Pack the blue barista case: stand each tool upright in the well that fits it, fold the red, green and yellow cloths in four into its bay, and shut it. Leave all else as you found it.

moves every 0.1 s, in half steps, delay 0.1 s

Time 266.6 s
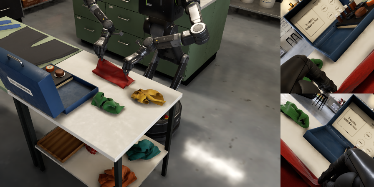C537 R441737655489595472465470411000t514548623i524551626m505537620r490544555l478542551e412671752 L483737616474595483581531551000t514464625i524453625m507450627r490457556l478458551e587670618

hold
hold
L499498502
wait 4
R505500504502500499500 L504502501503500497500
R508504507507500498500 L505504504507500490500
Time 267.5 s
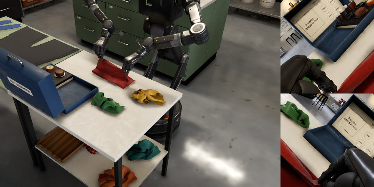C537 R441737655489595472465470411000t514548623i524551626m505537620r490544555l478542551e412671752 L483737616474595483581531551000t514464625i524453625m507450627r490457556l478458551e587670618

R512510510512502495500e498486485 L509508505511500482500
R514512510517502492500e500486479 L510512507512500479500
R516514511519502491500e500488479 L511514505515500475500e469462493
R517514513519502493500 L513514506515500475500e464460494
R517514513519504493500 L511512505515500475500
